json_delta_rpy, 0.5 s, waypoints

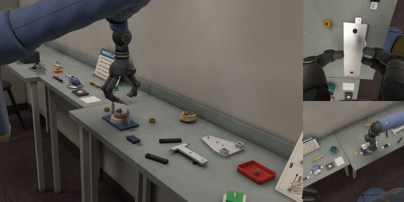R 627 -93 923, 1 0 -100, -100 -8 -1, 45, tips 0 -35 159, 15 32 160, -15 32 160. Camera -23 -1301 1413, 52 78 -34, 84 -54 4

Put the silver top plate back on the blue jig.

{"arm": {"position": {"x": -10.7, "y": -6.5, "z": -16.6}, "rotation": {"roll": -0.2, "pitch": 0.5, "yaw": 0.0}, "grip": 0.20, "thumb": {"thumb_x": 0.0, "thumb_y": 7.3, "thumb_z": -2.4}, "index": {"index_x": 0.0, "index_y": -6.6, "index_z": -2.0}, "middle": {"middle_x": 0.0, "middle_y": -5.9, "middle_z": -1.7}}}
